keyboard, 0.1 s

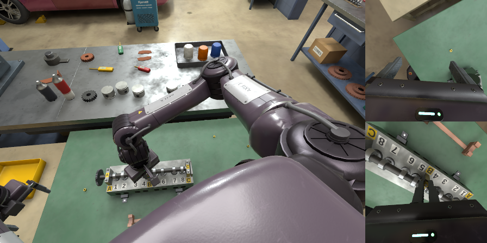R -136 651 215, 0 100 0, -71 0 -70, 9. L -496 610 91, 0 100 0, 41 0 91, 110. Base. Head -36 54. Camera 792, 0 81 59, 100 0 0

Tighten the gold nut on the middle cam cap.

R> w1 e3 z15
